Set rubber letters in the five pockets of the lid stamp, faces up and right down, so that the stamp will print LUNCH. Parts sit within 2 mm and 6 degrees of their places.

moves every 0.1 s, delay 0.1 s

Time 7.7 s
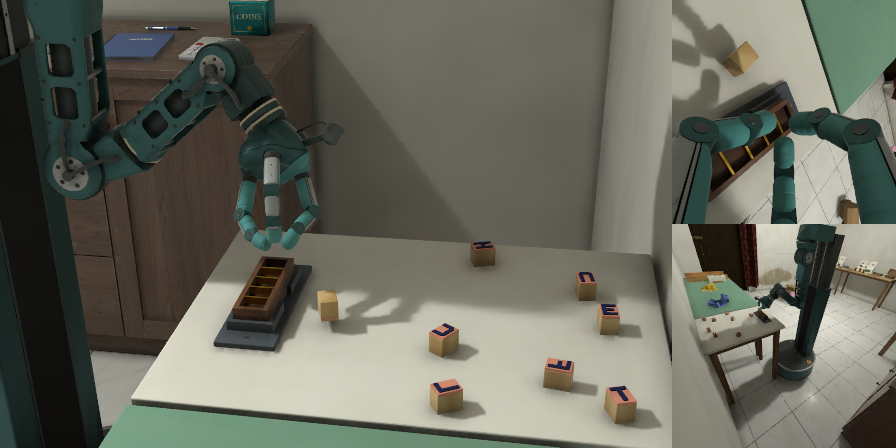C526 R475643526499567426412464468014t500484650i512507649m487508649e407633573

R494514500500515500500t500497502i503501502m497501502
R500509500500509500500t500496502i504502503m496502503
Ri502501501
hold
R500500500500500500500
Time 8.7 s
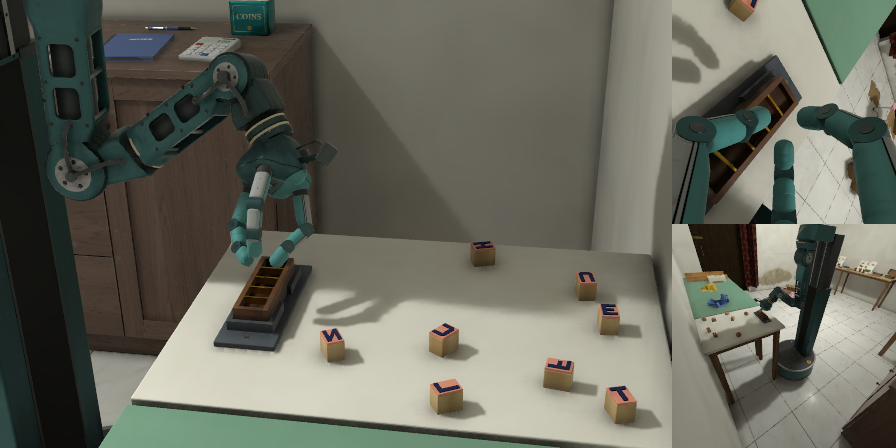C526 R472646526484567427408464487030t500476652i520512652m480512653e407633573

R510480492501517500500
R516479486501519500500
R521480481501520500500
R523482477500520500500
R524483476500520500500
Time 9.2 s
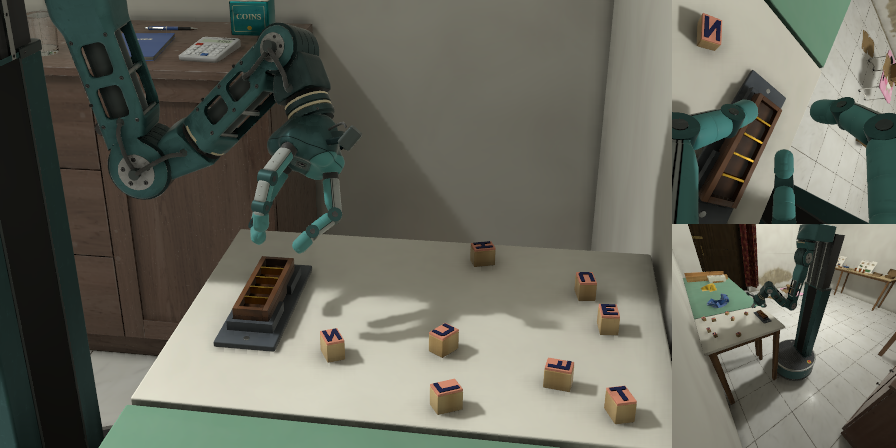C526 R478636520462568437408464516051t500466652i529517652m471517653e430632569

R525485476500520500500
R526486475500520500500
R526487475500520500500
R525488475500519499500
R523489476500519499500
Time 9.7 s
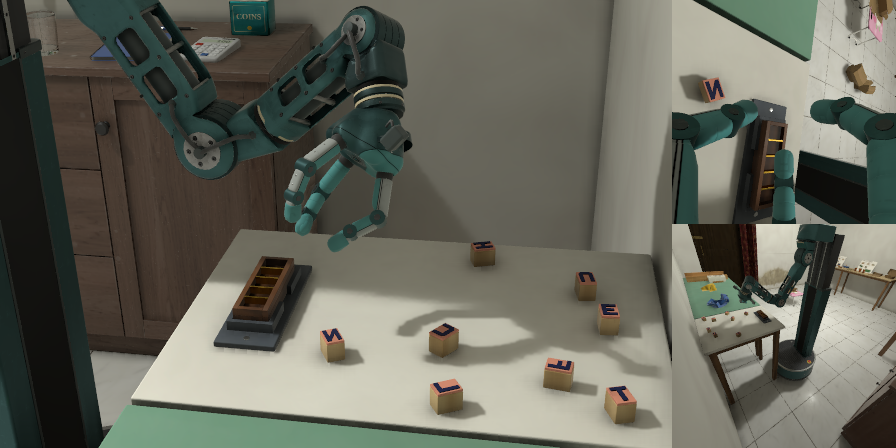C526 R491629508442568455420463548051t500466652i529517652m471517653e456621559

R521489478501519499500
R517491482500518499500
R513493487500516499500
R508497493500510499500
R503498497
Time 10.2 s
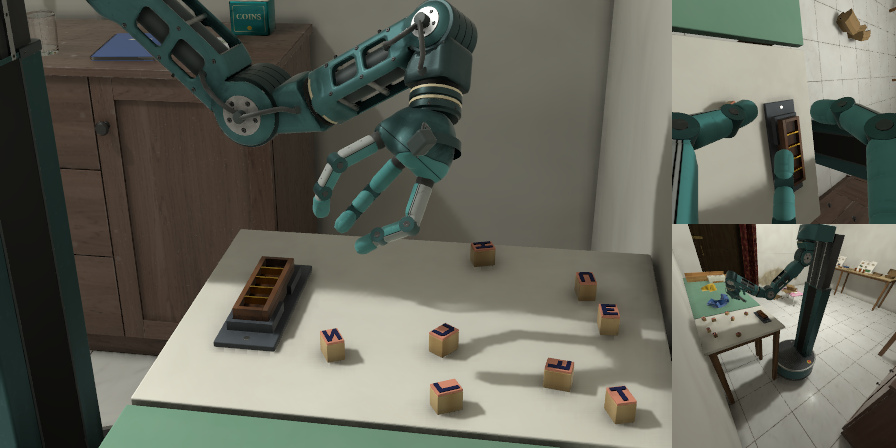C526 R500624499431568476439463571051t500466652i529517652m471517653e472605548

R500500500500500500500
hold
hold
hold
R500503500e500504500
R500510500e500510500
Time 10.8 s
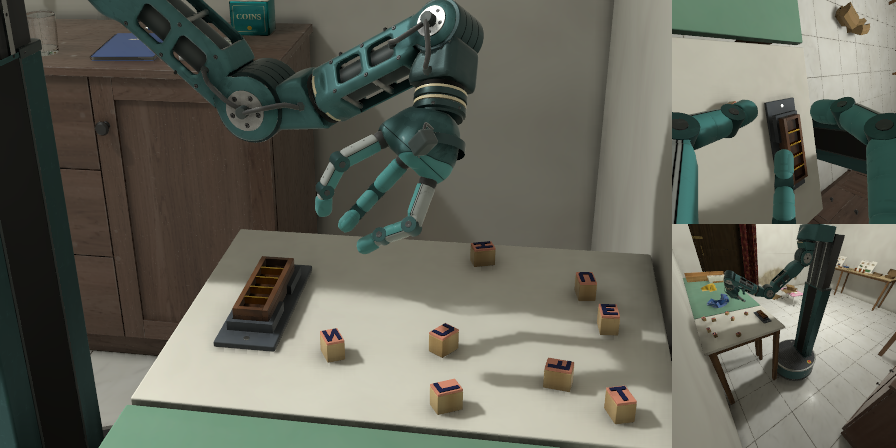C526 R500624499431569477440464571051t500466652i529517652m471517653e473604547

R500518500e500518500
R500524500e499523500
R500529500e498525501
R500526500e499523501
R500522500e500522500
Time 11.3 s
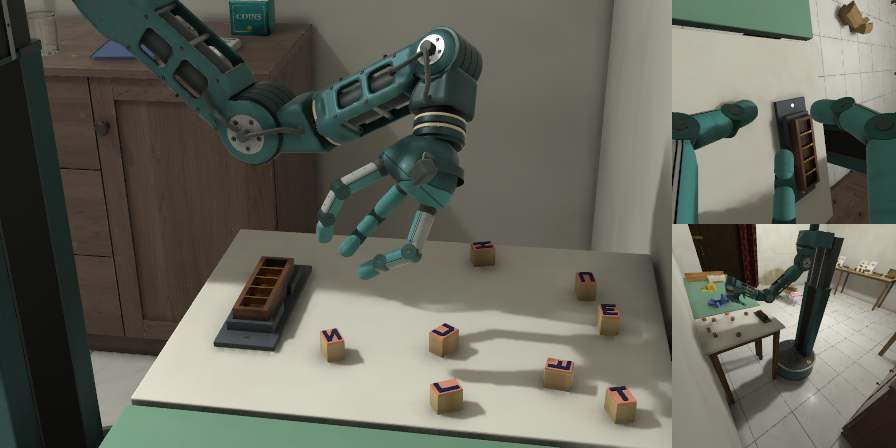C526 R500634499431569477440464571051t500466652i529517652m471517653e473613547

R500522500e500522500
R500521500e500522500
R500521500e500522500
R500520500e500522500
R500518500e501521500
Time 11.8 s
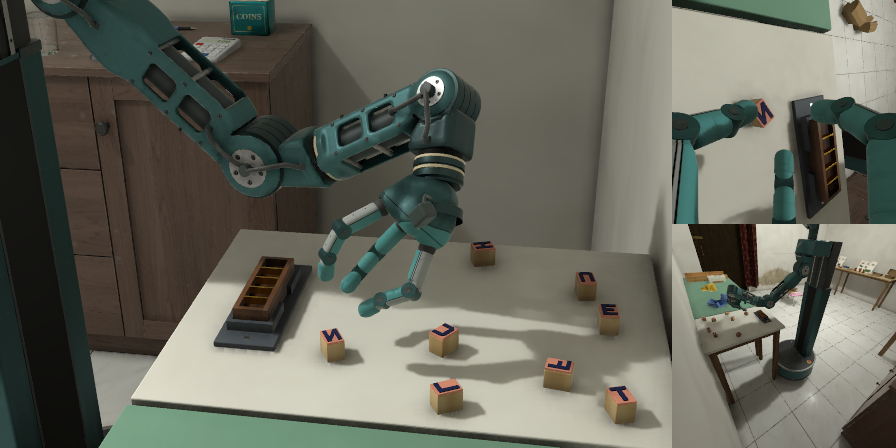C526 R500645499431569477440464571051t500466652i529517652m471517653e473624548

R500511500e501516499
R500504500
hold
hold
hold
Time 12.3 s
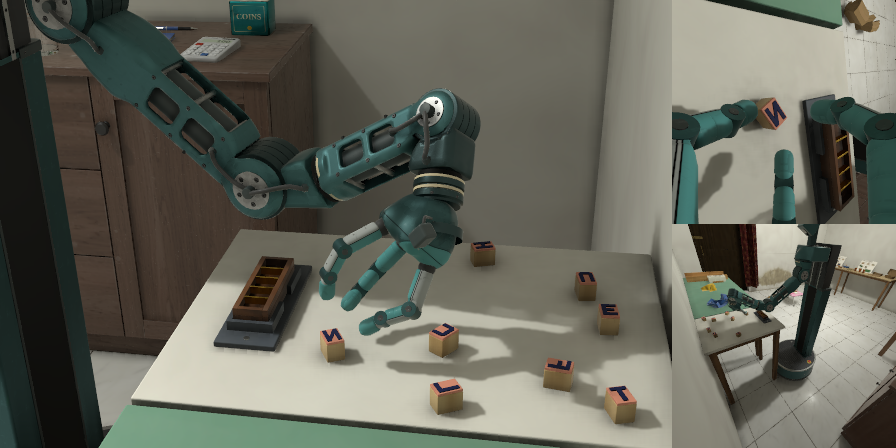C526 R500650499431569477440464571051t500466652i529517652m471517653e473630547

hold
R495507498
R490512497
R487514496
R489512496
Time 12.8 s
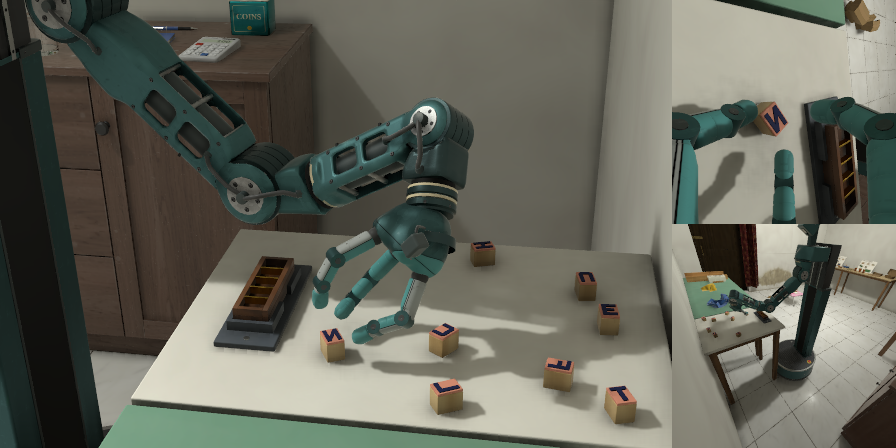C526 R498654498431569477440463571051t500466652i529517652m471517653e471632547

R491511497500501500500
R493508498t500503500i498499500m503498500
R495505499t500508500i493496500m508495500
R497502499t500512500i490494500m511494500
R499501500t500511500i490494500m507496500
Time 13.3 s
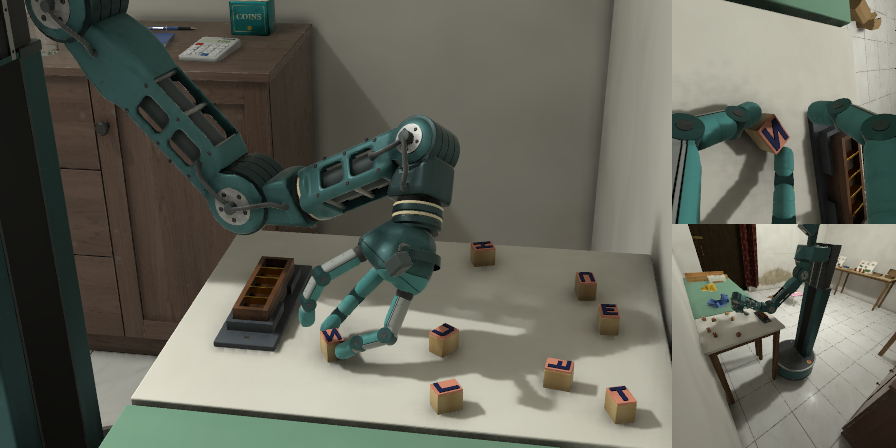C526 R494658496431569477441463572041t500472652i526515653m475514653e467636547

Rt500503499i496498499m505497498
Rt500504497i495497497m509495495
Rt500505497i496498497
Rt500508497i495497497m510495496
Rt500509497i496498499m508495497
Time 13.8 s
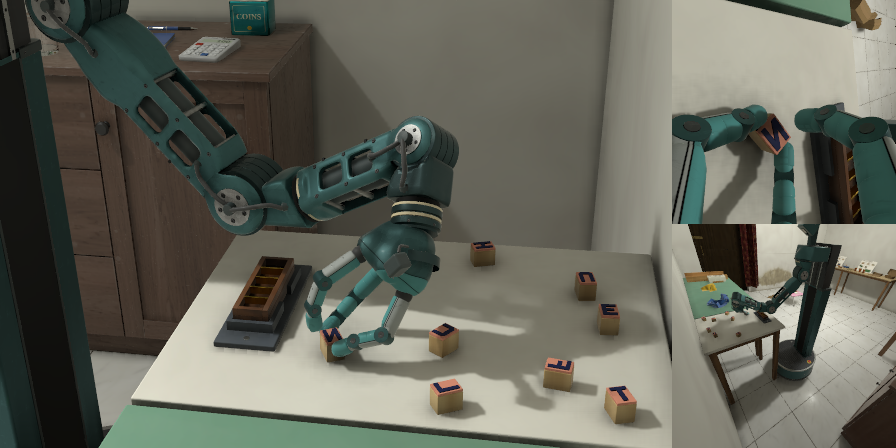C526 R494658496431569477441464572028t500475652i516509650m480512652e467636547

Rt500508498
R500496500e499496500
R500489500e499489500
R500481500e500482500
R500475500e501478500
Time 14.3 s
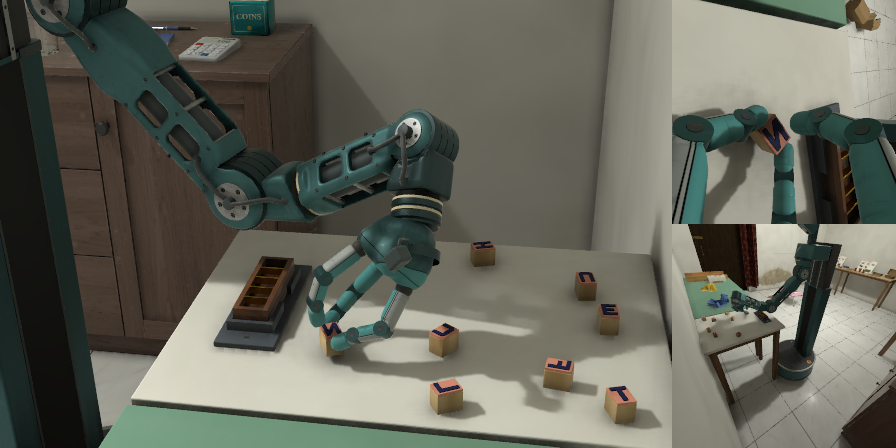C526 R494655496431569477440464572025t500476653i513508649m479512652e467634547

R500472500e501477500
R500475500e500478500
R500479500e499479500
R500480500e499479500
R500479500e499479500
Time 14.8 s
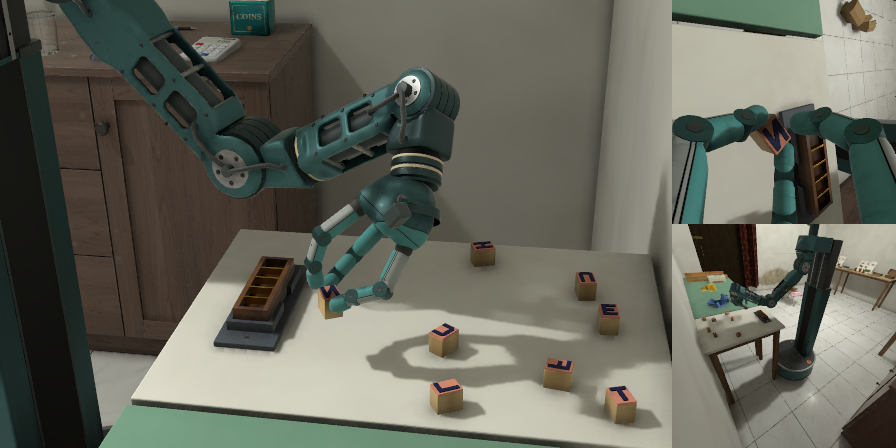C526 R494642496431569477440464572025t500476653i513507649m479512652e468623547

R500479500e499479500
R500479500e500479500
R500481500e499480501
R500487500e498482501
hold
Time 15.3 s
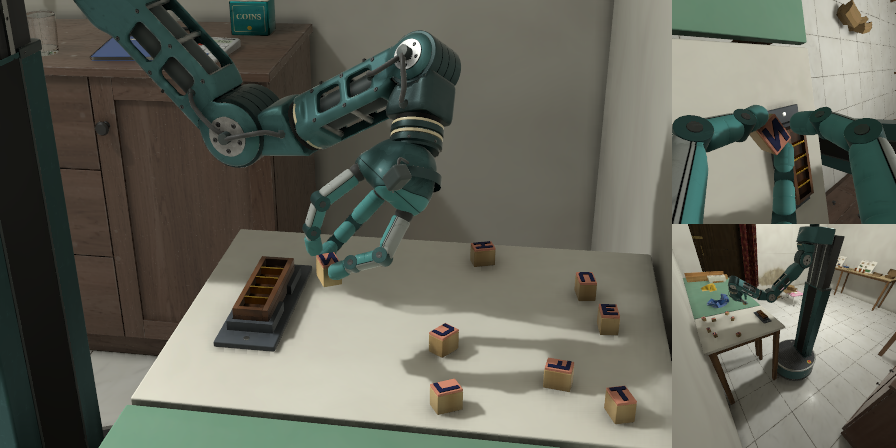C526 R494632496431569477440464572025t500476653i513507649m479512652e467612547

hold
hold
hold
hold
R495501506500493500500
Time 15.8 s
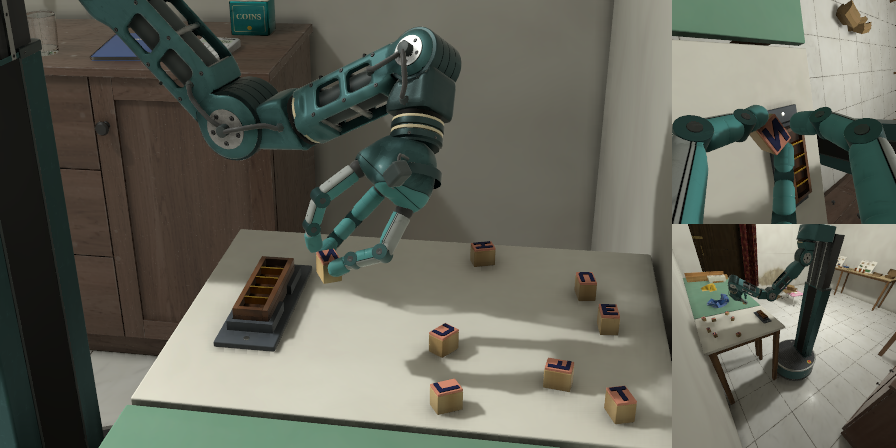C526 R494632496431569477441463572025t500476653i513507649m479512652e467610547

R490502513500487499500
R485505522500482499500
R481505526499481500500
R479506529500481500500
R479507529500481500500
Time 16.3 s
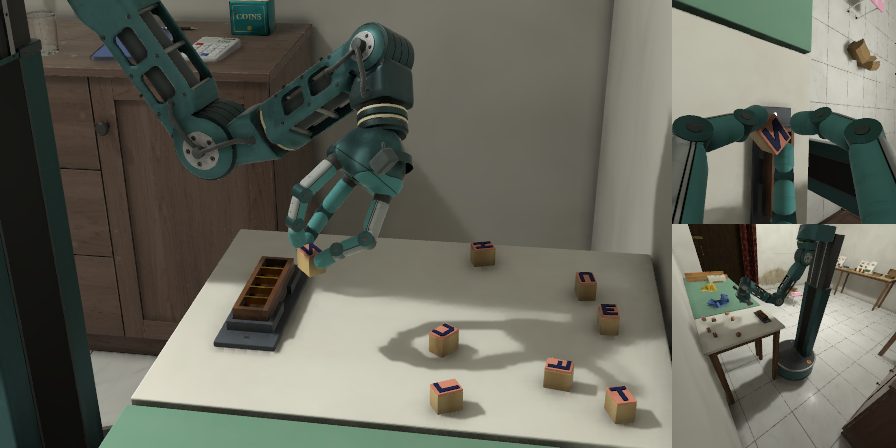C526 R487633505440569460423465554025t500476653i513507649m479512652e457620555

R479507528500481500500
R479508528500481500500
R479510527500481500500
R480513526500481500500t500508497
R483514522500481500500
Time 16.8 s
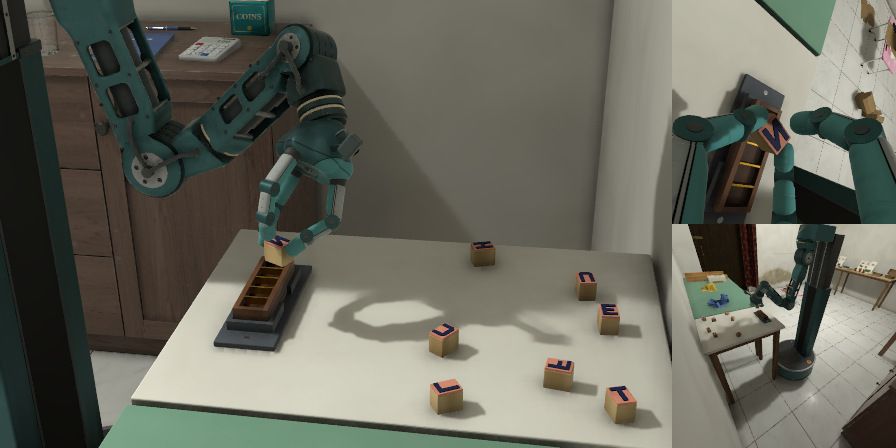C526 R477638519458569441409466524025t500476653i513507649m479512652e436630567

R486515517501480500500
R491515511501480500500
R494514506501481500500
R497512503500483500500
R498509501500485500500
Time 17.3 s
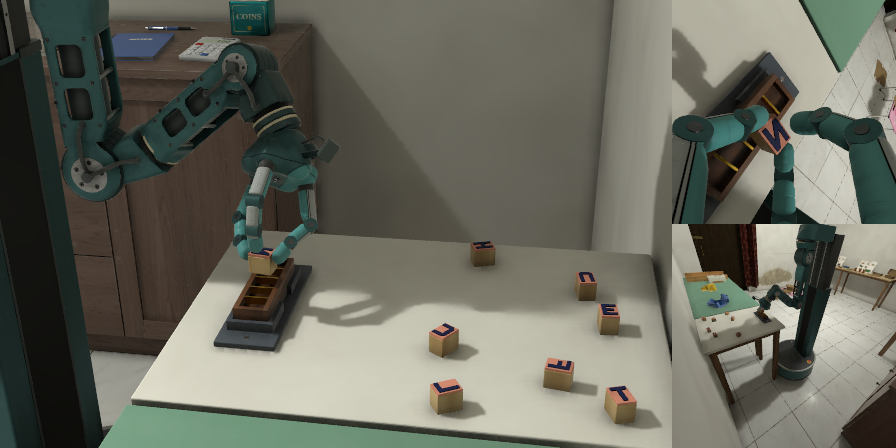C526 R472645525481570431406466491025t500476653i513507649m479512652e413633572

R499505500500491500500
hold
hold
R501504500
R500507501
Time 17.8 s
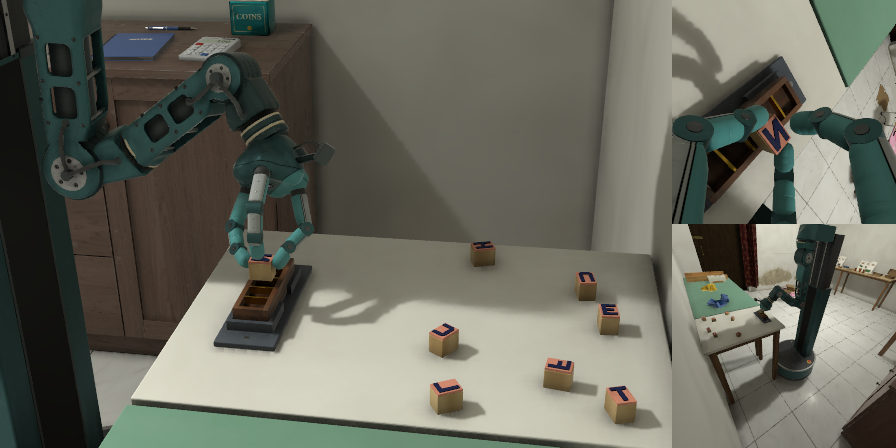C526 R472647525488570429408466481025t500476653i513507649m479512652e406633573

R499508501
R500507500
R500507500
R500508500
R500505500
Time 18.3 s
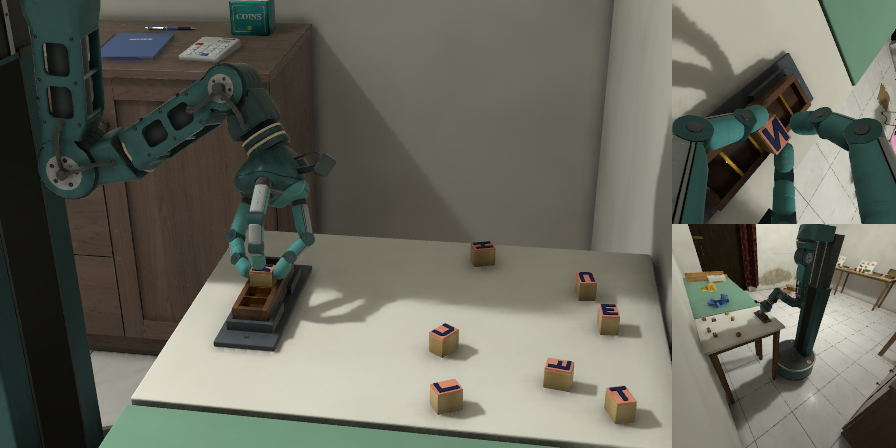C526 R472651525488570429408466481025t500476653i513507649m479512652e404633573

Rm508495498
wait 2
Rt500504498m504497498
Rt500499500m500500499
Ri501501500m499500500
Rt500499500i502501500m499501500
Rt500498500i503502500m498501500
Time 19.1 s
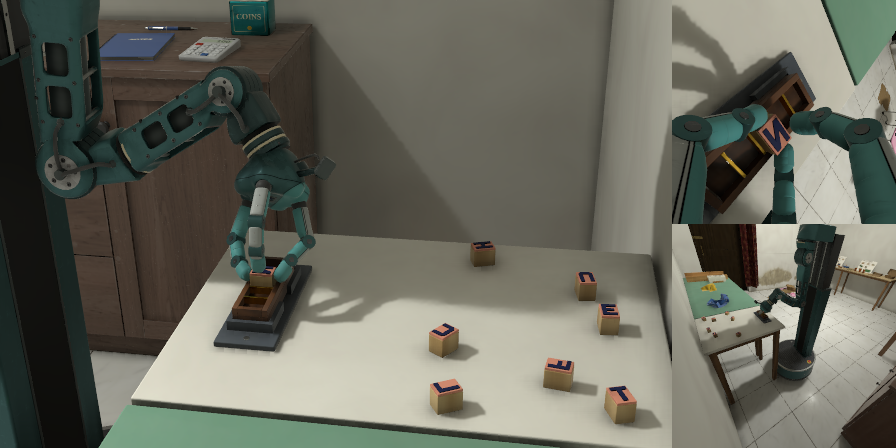C526 R472652525488570429408466481027t500475653i513508649m478513653e403633573

Rt500497500m498501500
Rt500496500i503502501m497502500
Rt500496500i502501500m496502500
hold
Rt500501500
R500495500t500496500i508505502m492505500
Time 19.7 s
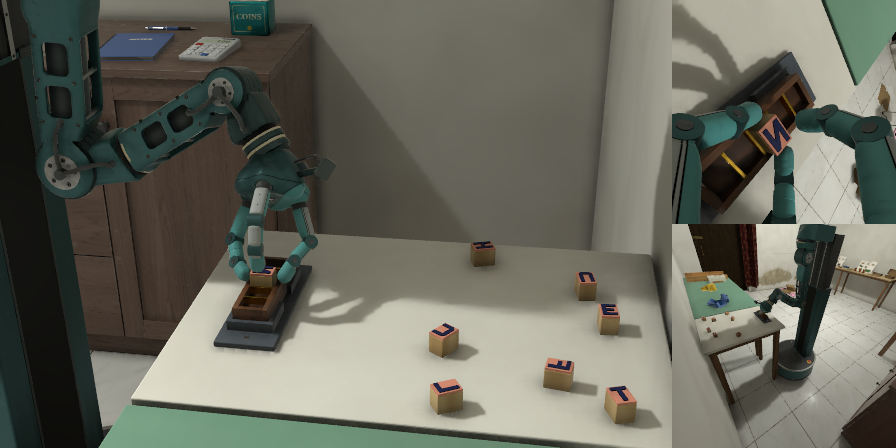C526 R472652525488570429408466481035t500470652i517510649m475514652e403633574

R500485500t500496500i510506502m491505500
R508479493499497499500i509505502m495503500
R521481481499493500500i506503501m501500500
R533488470499490500500i503502501
R540494463499489500500i502501501
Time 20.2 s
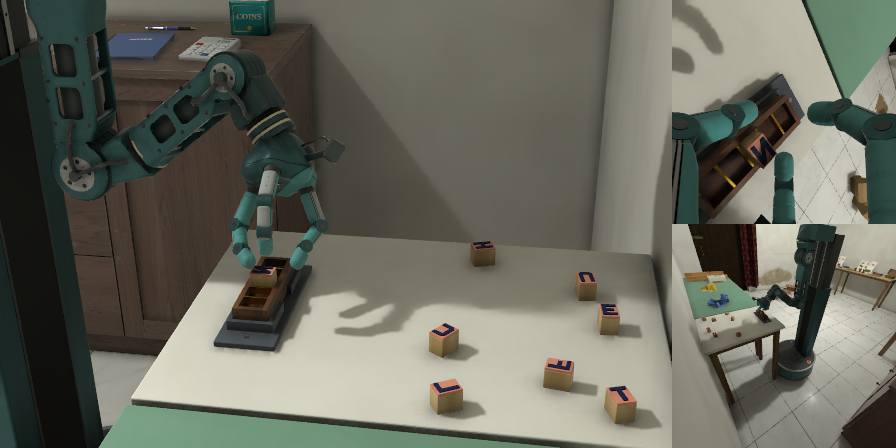C526 R477645521493569428409466476051t500466652i528516651m469518652e410633573

R543498460499488500500
R543499460499488500500
R543500460499489500500
R543501461499489500500
R543503460499488500500
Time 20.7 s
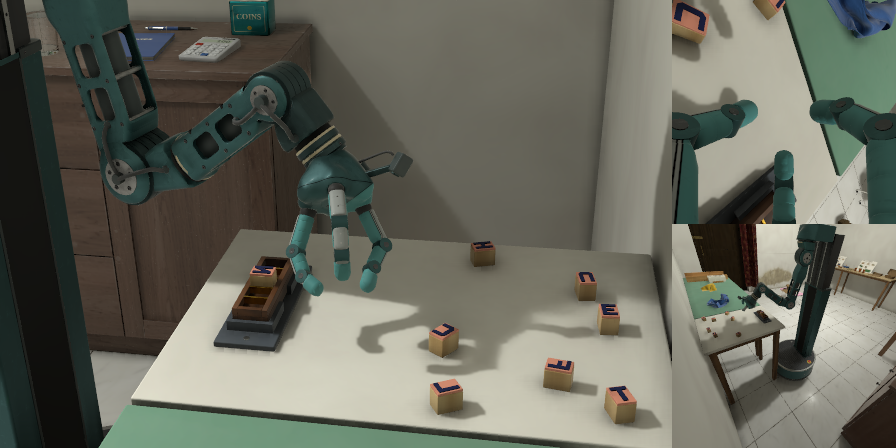C526 R500644500507568427416464459051t500466652i529517652m470517652e429632564

R542505460499488500500
R538507461499488500500
R532510464499488500500
R523513470499489500500
R514514478499489499500
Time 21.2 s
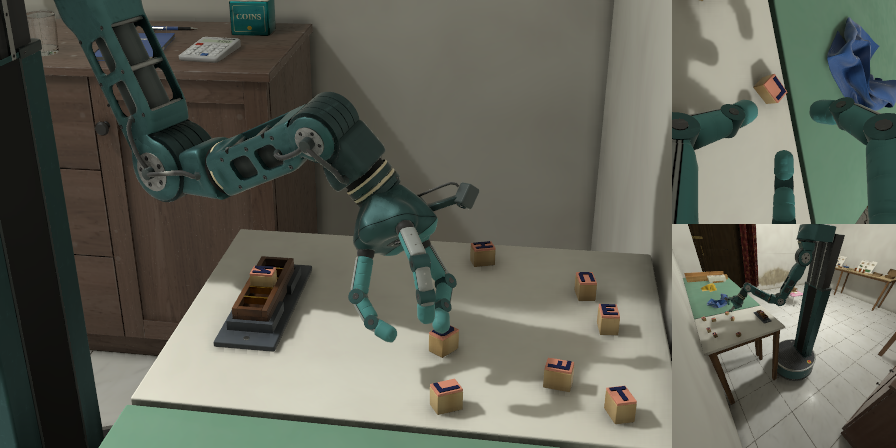C526 R520647481521567429426463443051t500466652i529517652m470517652e444625550

R507511487499491499500
hold
R501501500500498500500
hold
hold
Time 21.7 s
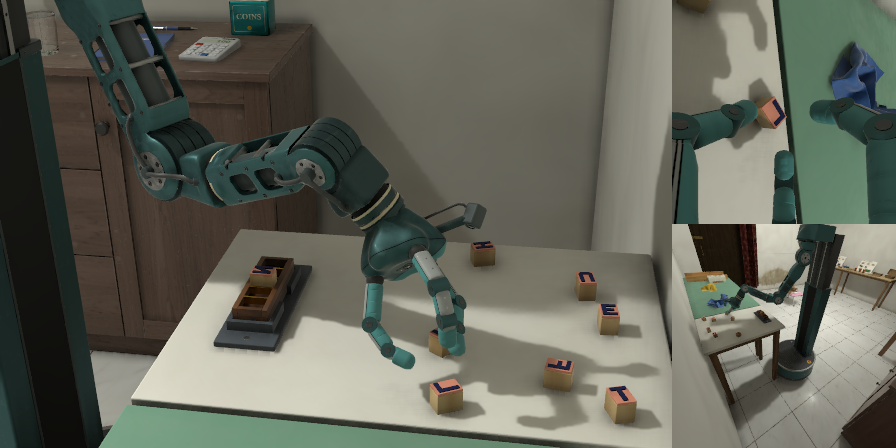C526 R523651476529566431432463437051t500466652i529517652m470517652e445623545

R502506495500502500500
R505512489500504500500
R506514487500504500500
R506512488500503500500
R504509490
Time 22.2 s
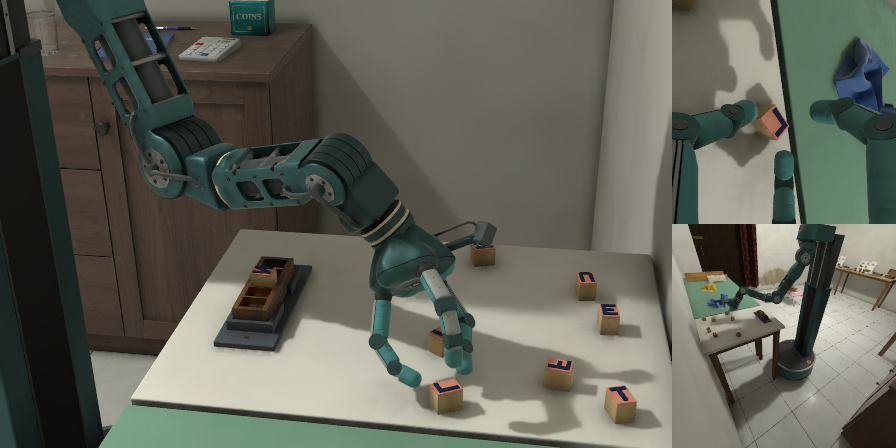C526 R525655472526566429430463440051t500466652i529517652m470517652e447621544

R502506493t500503500i498499500m502499500
R501504496t500508500i493496500m507496500
R501502497t500512500i490494500m510494500
Rt500511500i490494500m510494500
Rt500505500i496497500m504498500
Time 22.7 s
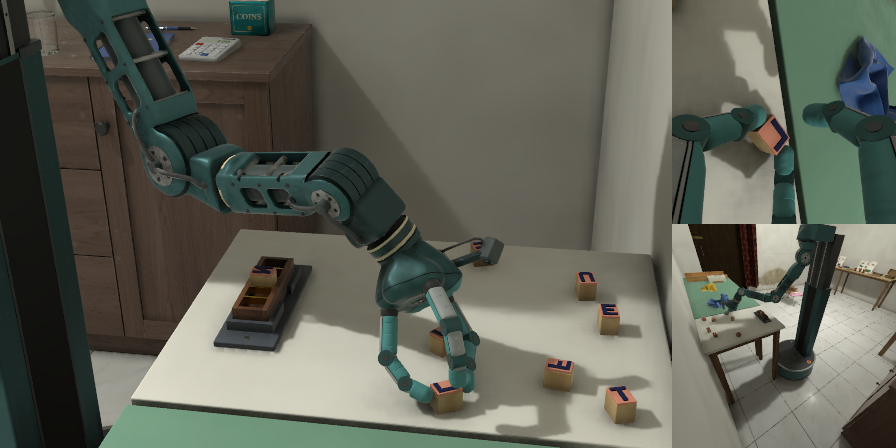C526 R526658469525566429429463440034t500475653i522513653m477513653e449620542

Rt500502499i499499499m502499499
Rt500505498i496498498m507496497
Rt500507496i493496496m510494495
Rt500507497
R500498501t500508497m510494496
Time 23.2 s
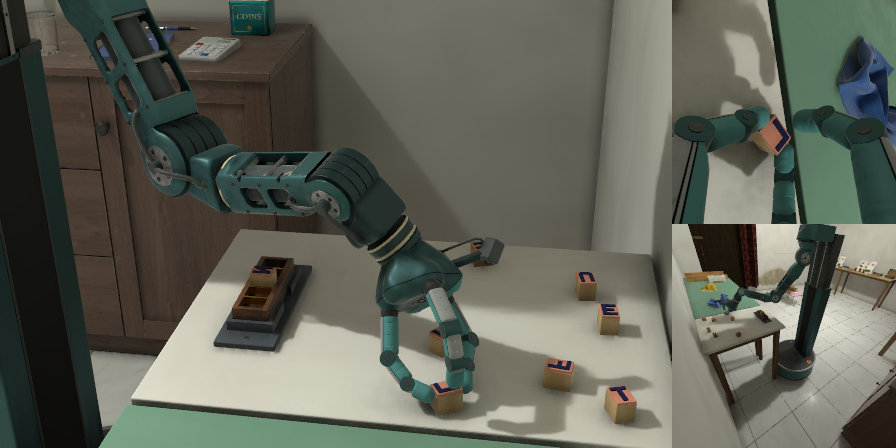C526 R526658469525566429429463440026t500477652i514508650m478513652e449620542

R498489502500503500500i498499500
R494478505500506500500
R481473516500508500500
R468476527500509500500
R459482534500509500500
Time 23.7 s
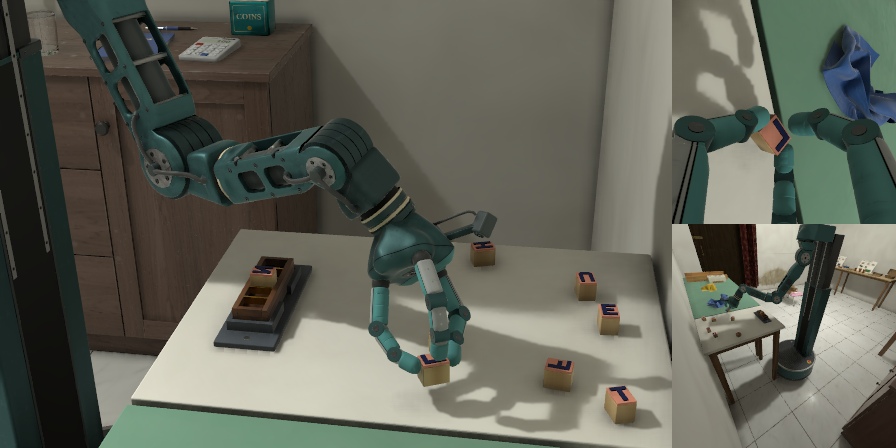C526 R520649473519566428424463446024t500477652i511507649m478513652e447621544

R456486536500509500500
R454490536500510501500
R455491537500510501500
R455492537500510501500
R455493537500510500500
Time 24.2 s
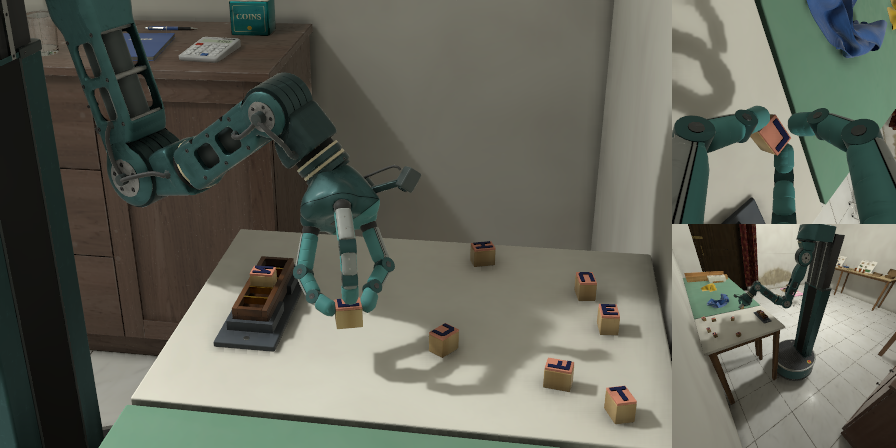C526 R498643492507566425417463459024t500477652i511507649m478513652e433630558

R454495537500510500500
R455498537500510500500
R459503533500509501500
R465508528500509501500
R477514518500510501500
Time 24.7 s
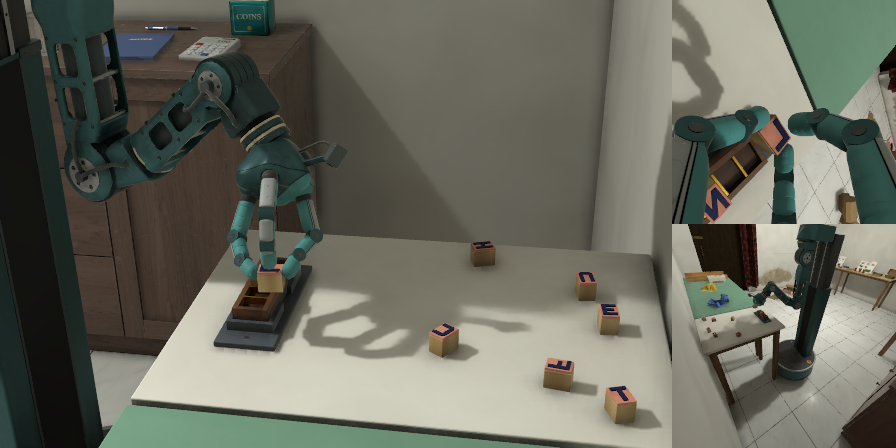C526 R475642509495566425411463473024t500477652i511507649m478513652e414633571

R489516509499509500500
R497512503499506500500
hold
hold
hold
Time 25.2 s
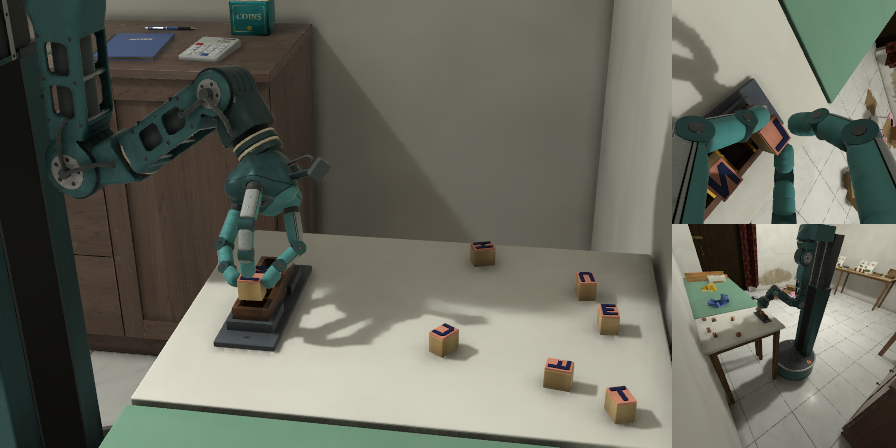C526 R470647513487566426409463483024t500477652i511506649m478513652e407633574

R500503500
R500506500501500501500
R500507500
R501506500
R500507500
R500508500
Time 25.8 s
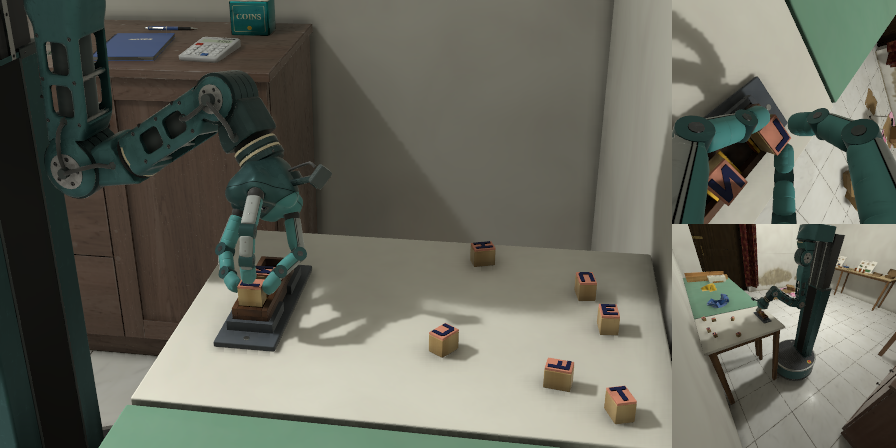C526 R470649513487566426409462483024t500477652i511506649m478513652e406633574

hold
R500502500
hold
hold
Rt500504499m505497498
Rt500499500m501500500
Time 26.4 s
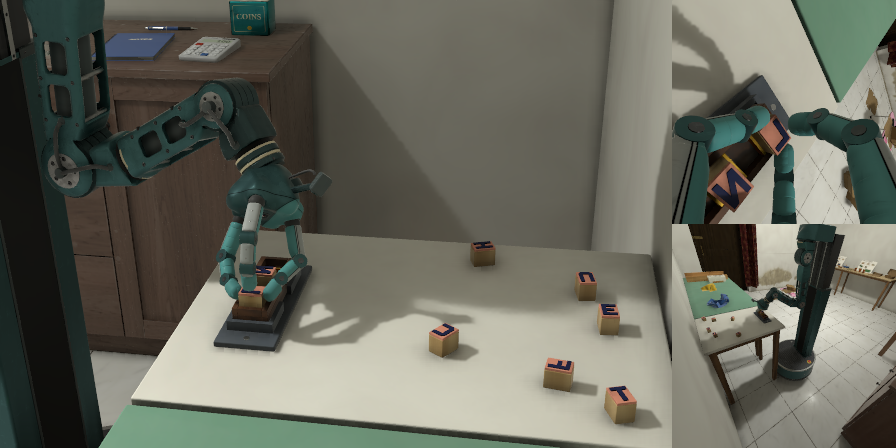C526 R470651513487566426409462483024t500477652i511506649m478513652e406633575

Ri501501500m499500500
Rt500499500i502501500m499501500
Rt500498499i503502500m498501499
Rt500497500m498501500
Rt500496500i508505502m496502500
Ri509505502m498501500
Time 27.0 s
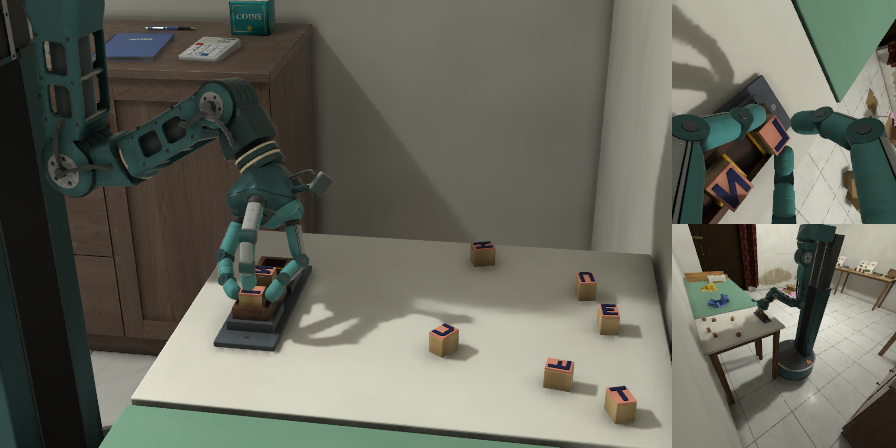C526 R470651513487566426409462483031t500473653i514508649m475514652e406633575

Rt500499500i508505503m500500501
Ri505503502m501499500
R500495500t500495500i508504501m497502500
R500486500
R505478500500496499500
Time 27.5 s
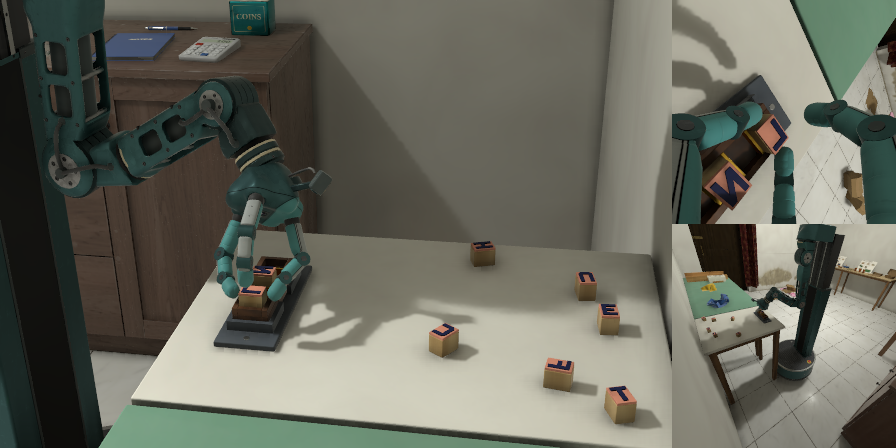C526 R470650513487566426409462483045t500468653i526515652m473516653e406633575

R513475499500490500500
R525480497500485500500
R539489495500482500500
R548497494500480500500
R550501494500480500500
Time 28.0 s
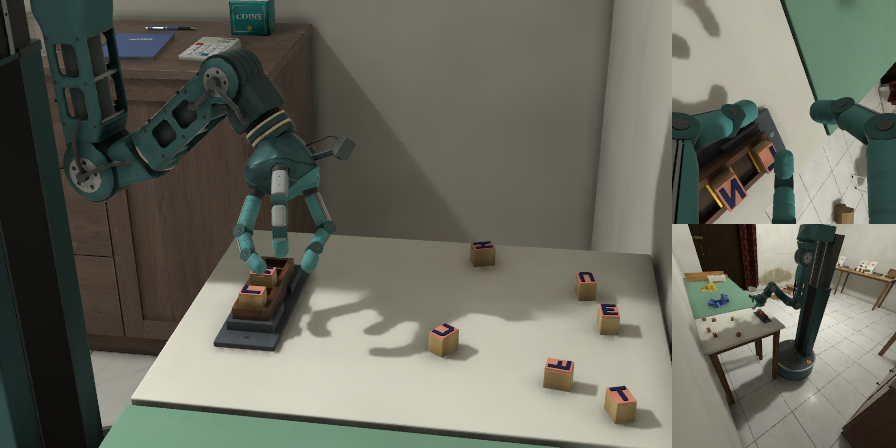C526 R483641512504566425415462463051t500466653i529517652m471517653e414633571

R550504494500480500500
R550506494500480500500
R548509492500480500500
R547511490501480499500
R541512489501479499500
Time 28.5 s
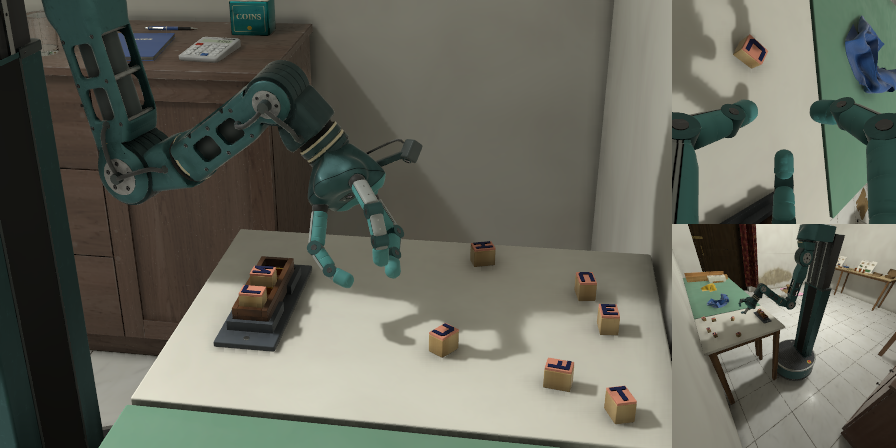C526 R509644509529566431434462436051t500466653i529517652m471517653e428632564

R531513488500479500500
R520513488500481500500
R511510490500483500500
R505506494500487499500
R502503498
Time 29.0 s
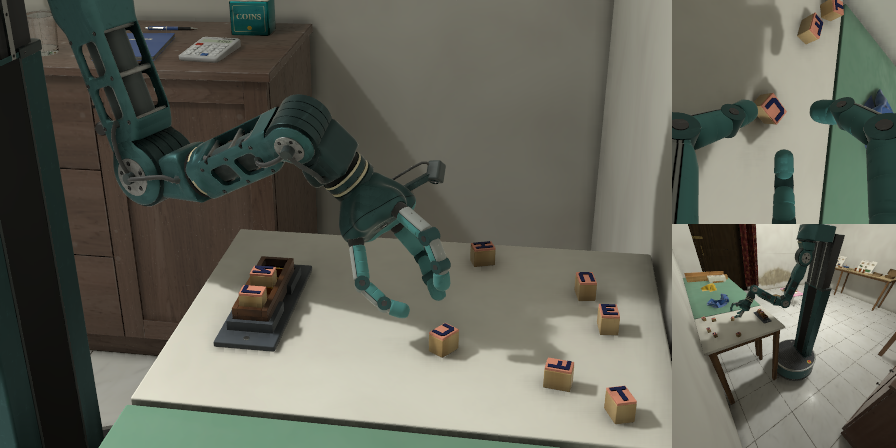C526 R522650504550566444458462417051t500466653i529517652m471517653e435629557

hold
R500500500
hold
R502503497
R506509493500500501500
R509513490
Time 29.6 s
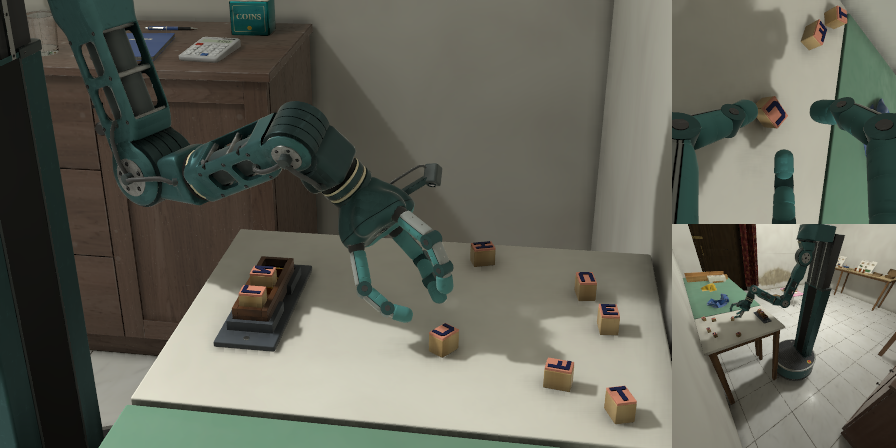C526 R523651503552566446461462416051t500466653i529517652m471517653e435629556

R510513490
R508511492
R506508493
R504505495t500506500i496498500m505497500
R503503497t500512500i491495500m510494500
